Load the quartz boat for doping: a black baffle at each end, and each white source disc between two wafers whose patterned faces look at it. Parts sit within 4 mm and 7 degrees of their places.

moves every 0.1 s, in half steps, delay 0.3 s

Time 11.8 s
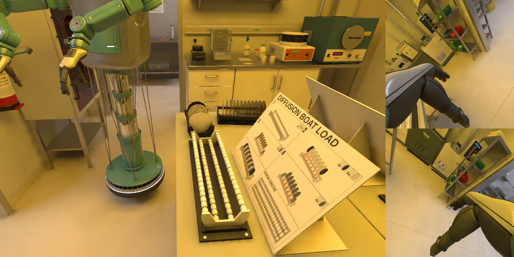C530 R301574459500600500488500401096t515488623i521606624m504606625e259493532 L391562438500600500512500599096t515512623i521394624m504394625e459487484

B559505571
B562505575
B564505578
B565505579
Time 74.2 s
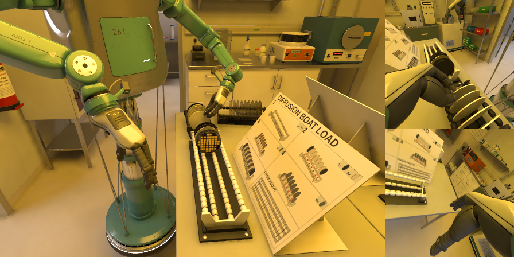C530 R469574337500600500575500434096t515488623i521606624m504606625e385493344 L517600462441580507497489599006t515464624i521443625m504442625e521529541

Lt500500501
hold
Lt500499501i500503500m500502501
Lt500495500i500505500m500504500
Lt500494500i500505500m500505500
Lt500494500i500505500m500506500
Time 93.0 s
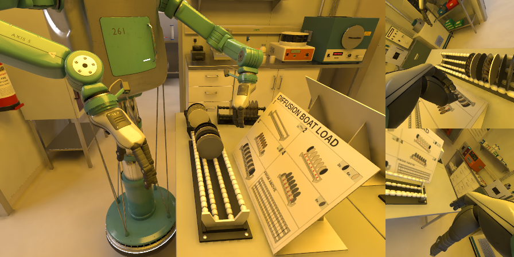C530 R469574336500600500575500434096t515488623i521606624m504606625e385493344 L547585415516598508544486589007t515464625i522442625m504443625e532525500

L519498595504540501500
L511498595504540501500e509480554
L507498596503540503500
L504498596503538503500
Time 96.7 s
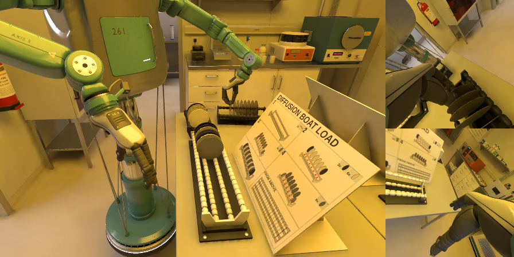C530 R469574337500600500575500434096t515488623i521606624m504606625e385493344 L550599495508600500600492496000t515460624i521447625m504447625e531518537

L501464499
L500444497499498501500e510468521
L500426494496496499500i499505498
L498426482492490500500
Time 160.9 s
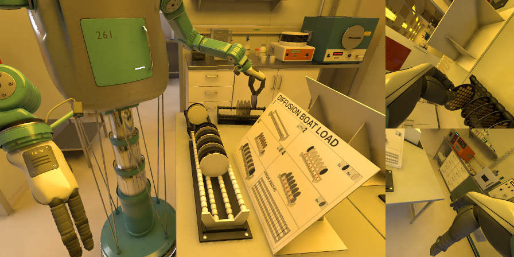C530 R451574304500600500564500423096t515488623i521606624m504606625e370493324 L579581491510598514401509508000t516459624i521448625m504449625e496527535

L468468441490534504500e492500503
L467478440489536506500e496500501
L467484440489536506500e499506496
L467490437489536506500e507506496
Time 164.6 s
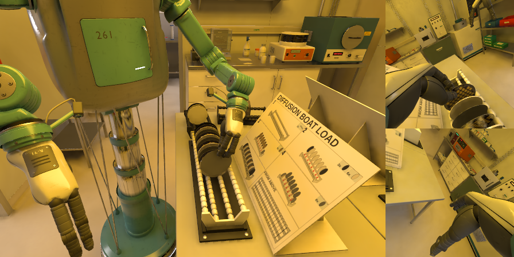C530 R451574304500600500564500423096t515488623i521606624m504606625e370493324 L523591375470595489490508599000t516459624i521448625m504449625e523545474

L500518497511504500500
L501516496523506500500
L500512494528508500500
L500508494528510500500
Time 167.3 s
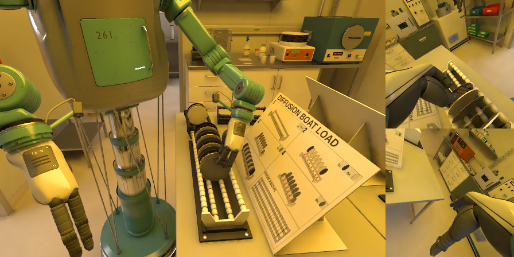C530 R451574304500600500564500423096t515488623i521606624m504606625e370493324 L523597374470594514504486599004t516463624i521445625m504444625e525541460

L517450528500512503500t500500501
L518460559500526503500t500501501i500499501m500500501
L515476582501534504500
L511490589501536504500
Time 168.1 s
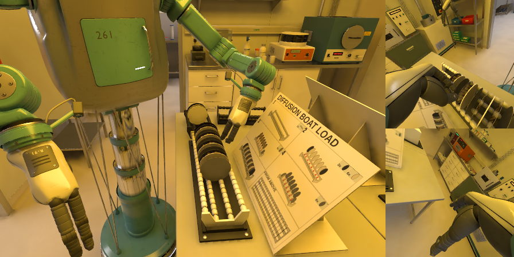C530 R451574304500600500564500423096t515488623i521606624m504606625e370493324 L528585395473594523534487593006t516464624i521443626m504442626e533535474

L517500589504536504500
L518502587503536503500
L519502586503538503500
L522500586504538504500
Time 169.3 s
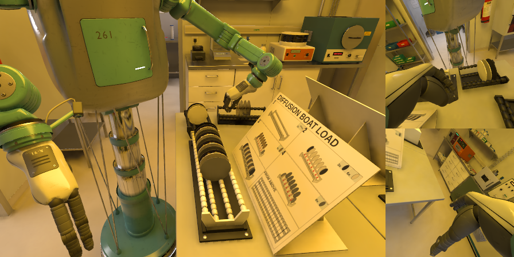C530 R451574304500600500564500423096t515488623i521606624m504606625e370493324 L543586453496591542593488536006t516464624i521443626m504442626e539522498

L540502582506538500500
L542504583504538501500
L538510576503532500500
L529522562503524500500
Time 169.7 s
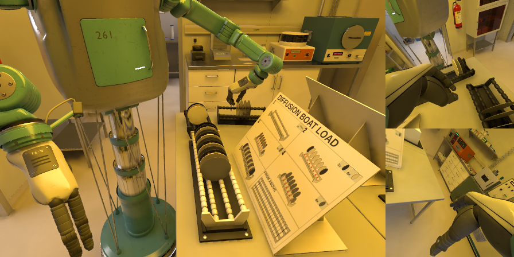C530 R451574304500600500564500423096t515488623i521606624m504606625e370493324 L552586471508589545599487508006t516464624i521443626m504442626e539517503

L519526544503516500500
L510522524
L503516511
hold
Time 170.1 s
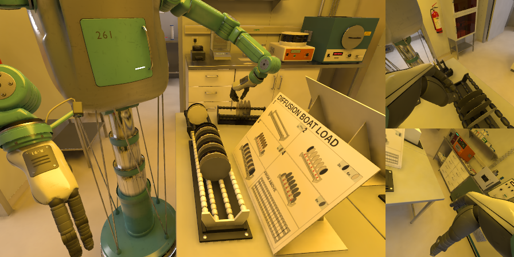C530 R451574304500600500564500423096t515488623i521606624m504606625e370493324 L559590484515588544599488489006t516464624i521443626m504442626e539514506

hold
L499500499
hold
hold
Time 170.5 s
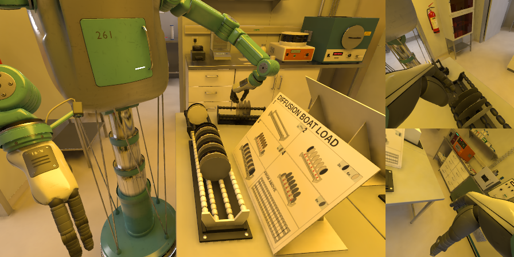C530 R451574304500600500564500423096t515488623i521606624m504606625e370493324 L559592486516588544599488489006t516464624i521443626m504442626e539515507

L500506503
L500514506
L500520508
L500524511
L502524513
L502524513
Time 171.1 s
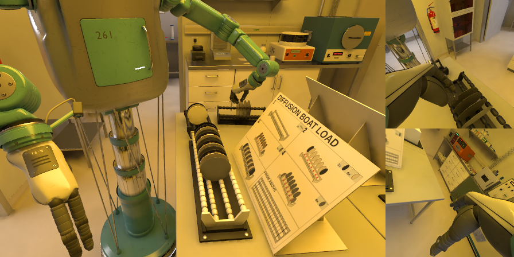C530 R451574304500600500564500423096t515488623i521606624m504606625e370493324 L559594487516588544599488489006t516464624i521443626m504442626e538516506

L502520510
L500514508
hold
hold
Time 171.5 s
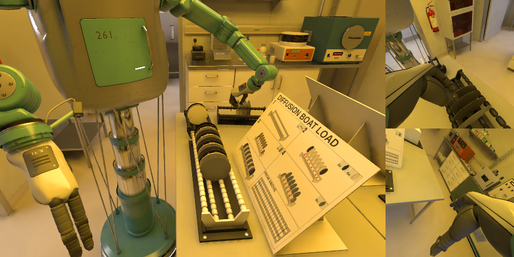C530 R451574304500600500564500423096t515488623i521606624m504606625e370493324 L559599489516588544599488489006t516464624i521443626m504442626e538518506

L500502500
hold
L500500500t500497500i500504500m501504500
Lt500495500i500506500m501506500
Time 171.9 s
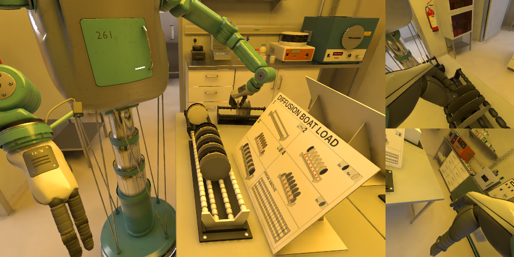C530 R451574304500600500564500423096t515488623i521606624m504606625e370493324 L559600490516588544599488489006t516464624i521443626m504442626e537518506

Lt500495500i500506500m500506500
Lt500498499m500502499
Lt500496498i499503498
L503496500502494510500t500492497i499505497m500501498
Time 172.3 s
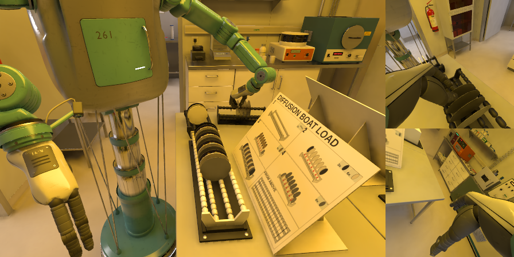C530 R451574304500600500564500423096t515488623i521606624m504606625e370493324 L559600490516588544599488489000t516462625i521446626m504447626e537518506

L507492499502488521500t501489496i499506496m500502498
L508490497502486527500i500506498
L507484499500488525500t501491497
L503470500502492516500m500503499
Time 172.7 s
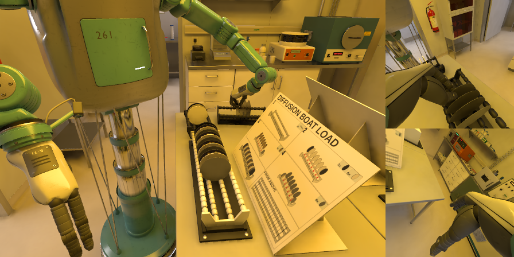C530 R451574304500600500564500423096t515488623i521606624m504606625e370493324 L559600490510589545599493492000t515460624i521448625m504448625e538520503

L500454500501498504500t501492498i499507497
L493434496500500500500e510452535
L483422486500498500500e512440539
L456432465499494501500
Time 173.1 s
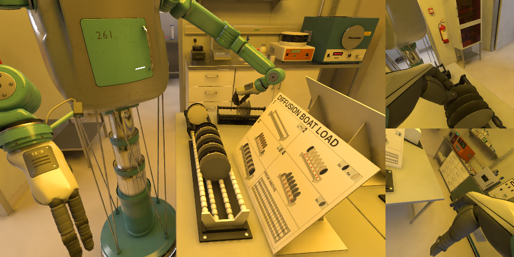C530 R451574304500600500564500423096t515488623i521606624m504606625e370493324 L560595490493589546600508499000t515459624i522448626m504447625e539520500

L432450444497488500500
L420468433496484501500
L416480429496482501500
L416488426494480500500
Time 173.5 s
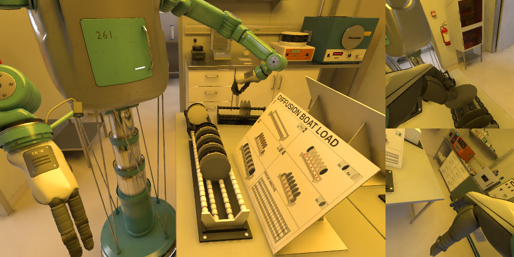C530 R451574304500600500564500423096t515488623i521606624m504606625e370493324 L553580484493589545600507502000t515459624i521448625m504447625e540510507

L419488423493478501500
L419488420493476501500
L420488419492474500500
L423488419492472500500
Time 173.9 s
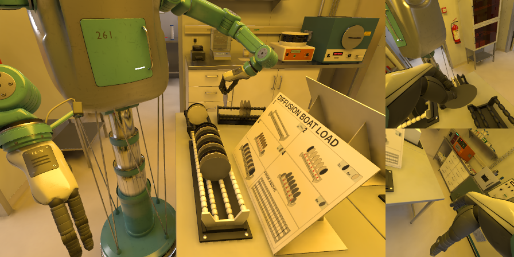C530 R451574304500600500564500423096t515488623i521606624m504606625e370493324 L536576469488591540599507514000t515459624i521448625m504447625e540510508

L426488416490470499500
L430486412490466499500
L433486409490464499500
L438486406490464496500
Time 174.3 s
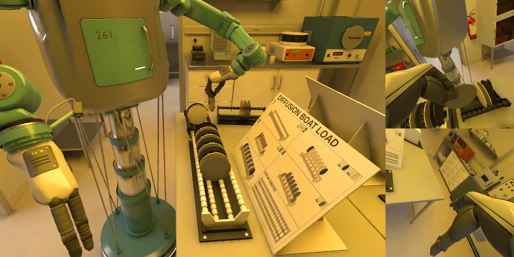C530 R451574304500600500564500423096t515488623i521606624m504606625e370493324 L519573451482593533594507532000t515459624i521448625m504447625e539514506

L445486404489462494500
L452486403489460494500
L459486404490460496500
L472488406490462493500
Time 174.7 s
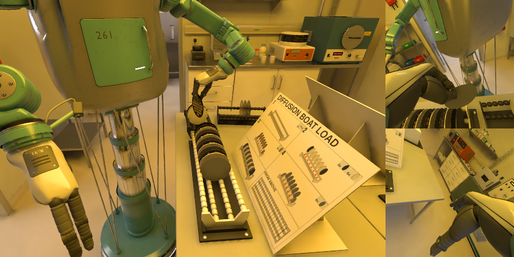C530 R451574304500600500564500423096t515488623i521606624m504606625e370493324 L505570431478595522584507554000t515459624i521448625m504447625e538521500

L485488407490462493500
L498488408490460493500
L506488411491460492500
L517490416493460490500t501492497i499505498m501504498
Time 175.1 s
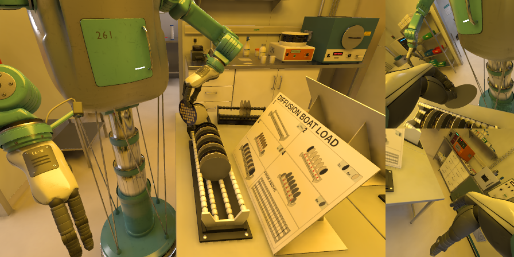C530 R451574304500600500564500423096t515488623i521606624m504606625e370493324 L498567410478597509566507575000t515459624i521448625m504447625e536528491

L527492421493460490500
L536492429493462490500
L542494434494462489500
L547498440497460489500
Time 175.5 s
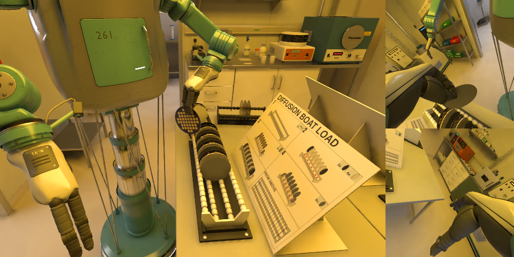C530 R451574304500600500564500423096t515488623i521606624m504606625e370493324 L500565392483599499542508590000t515459624i521448625m504448625e535533481

L550504443497460489500
L553516449497462489500
L550532454497464489500
L536564468497474492500
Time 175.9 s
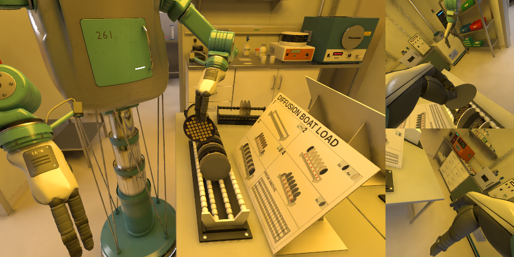C530 R451574304500600500564500423096t515488623i521606624m504606625e370493324 L510564378492599494515508599000t515459624i521448625m505448625e533536473

L518592484500486494500
L508594494500494497500
L501576499
L500552500
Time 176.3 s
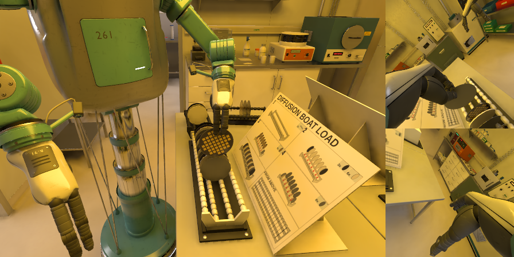C530 R451574304500600500564500423096t515488623i521606624m504606625e370493324 L520575370499600492494508599000t515459624i521448625m505448625e528541469

L500532500
L500516500
hold
hold
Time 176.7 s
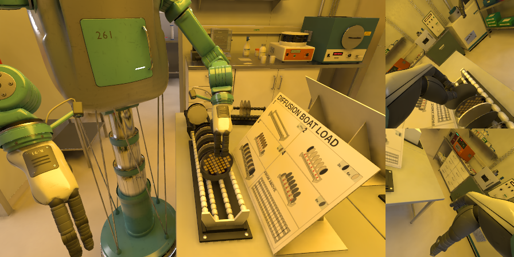C530 R451574304500600500564500423096t515488623i521606624m504606625e370493324 L520589370500600492493508599000t515459624i521448625m505448625e524544470

hold
L500510500
L501518501499502499500
L501522501
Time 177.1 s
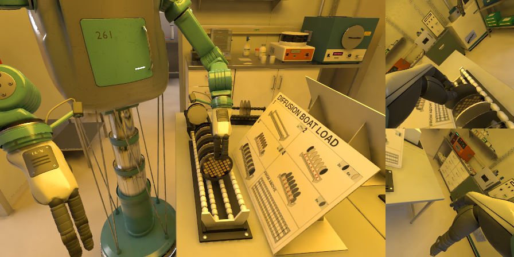C530 R451574304500600500564500423096t515488623i521606624m504606625e370493324 L520590370500600492493508599000t515459624i521448625m505448625e524544470

L500522500503500500500
L500520497513500501500
L500516494521500501500
L500512494528500503500
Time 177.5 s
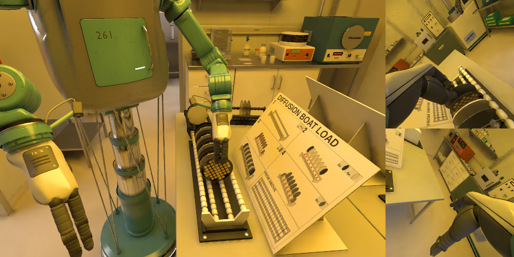C530 R451574304500600500564500423096t515488623i521606624m504606625e370493324 L520595370501600492493508599000t515459624i521448625m505448625e523545470

L501508496530500501500
L500502497520500500500
hold
hold
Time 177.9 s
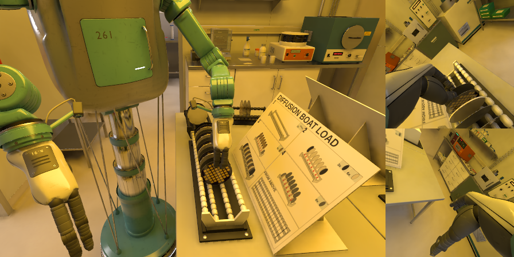C530 R451574304500600500564500423096t515488623i521606624m504606625e370493324 L520598370499599511493489599000t515459624i521448625m505448624e523543460

Lt501494498i500504498
Lt500498499i500501499m500501499
Lt500501500i500499500m500499500
Lt500501500i500499500m500498500
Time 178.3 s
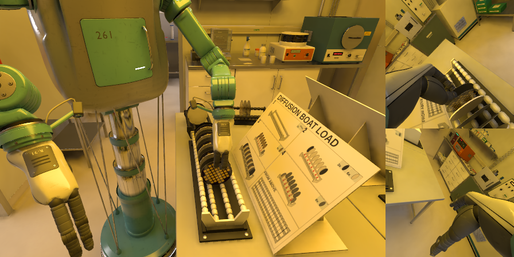C530 R451574304500600500564500423096t515488623i521606624m504606625e370493324 L520598370499599514493486599000t515460624i521448625m505448624e523542459

Lt500502500i500498500m500498500
Lt500502500i500497500m500497500
Lt500502500m500498500
hold
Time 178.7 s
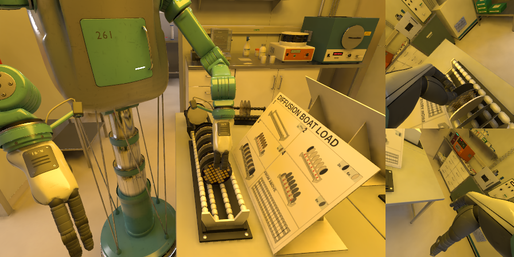C530 R451574304500600500564500423096t515488623i521606624m504606625e370493324 L520597370499599514493486599000t515462624i521446625m505446624e523543459

Lt500502500
L501500499
L500500497
L500500497t500502500
L500498497
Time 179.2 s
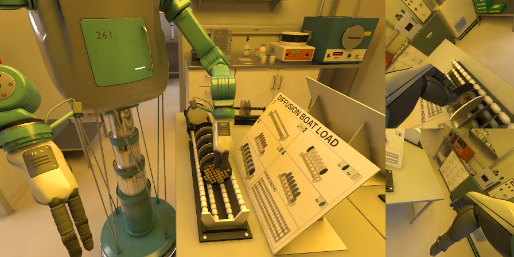C530 R451574304500600500564500423096t515488623i521606624m504606625e370493324 L520597370499599514493486599003t515462624i521444625m505444624e523542459

L500490497t501500500
L500480500t500499500i500499500m500499500
L500462503499500501500
L500446508500500506500t500500501i500499500m500498501
